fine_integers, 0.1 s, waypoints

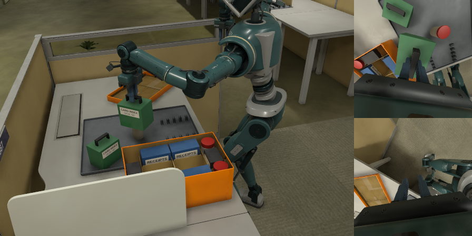R 275 -267 319, 1 0 -100, -100 0 -1, 26. L 371 534 313, 0 -1 -100, 1 -100 1, 16. Base. Camera -362 1485 949, 41 -74 -53, -89 -46 -4
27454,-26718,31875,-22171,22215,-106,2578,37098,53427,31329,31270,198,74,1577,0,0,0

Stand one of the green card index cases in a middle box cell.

27525,-26708,31932,-22229,22155,-114,2578,28319,60095,31427,30834,5277,-27,987,-2,-2,2
